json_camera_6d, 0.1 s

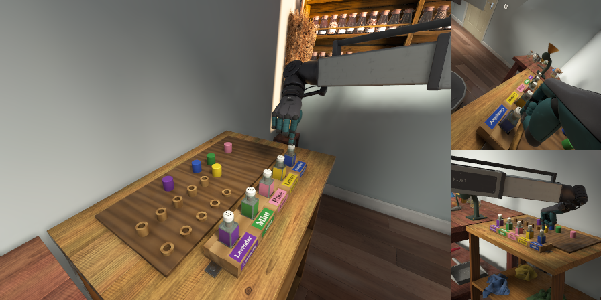R 195 -26 619, -1 97 26, -43 23 -87, 0, tips 22 45 80, 18 50 119, 6 37 87, -9 31 78, -20 32 71. Camera 367, -2 -89 -46
{"arm": {"position": [0.195, -0.026, 0.619], "rotation": [0.901, 0.122, -0.416, -0.434, 0.227, -0.872], "gripper": 0.000, "thumb": [0.022, 0.045, 0.080], "index": [0.018, 0.050, 0.119], "middle": [0.006, 0.037, 0.087], "ring": [-0.009, 0.031, 0.078], "little": [-0.020, 0.032, 0.071]}}

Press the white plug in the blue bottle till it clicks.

{"arm": {"position": [0.196, -0.017, 0.622], "rotation": [0.901, 0.121, -0.417, -0.434, 0.232, -0.871], "gripper": 0.000, "thumb": [0.021, 0.045, 0.080], "index": [0.018, 0.050, 0.120], "middle": [0.006, 0.037, 0.088], "ring": [-0.009, 0.031, 0.078], "little": [-0.019, 0.032, 0.071]}}
